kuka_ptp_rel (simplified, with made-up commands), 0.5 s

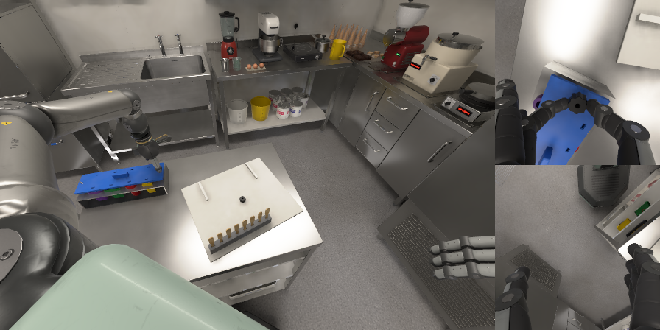R joints -16 129 29 135 -66 30 68, 378 -304 367, 0 0 -100, 0 100 0, 126, tips 0 -75 145, 23 74 147, 0 74 147, -23 74 147. L joints 88 71 -110 67 -69 6 146, 475 630 119, 1 2 -100, -51 -86 -2, 21, tips 0 21 144, 23 -87 142, 0 -18 146, -23 -78 145. Torso joints 922. Base. Head 25 47. Camera 126 36 748, 61 29 -74, 43 -90 0

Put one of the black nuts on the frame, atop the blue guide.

L: PTP_REL {A1 -0.78, A2 -0.31, A3 -0.03, A4 -0.46, A5 0.76, A6 0.20, A7 -0.01}
L: GRIP(6.4)
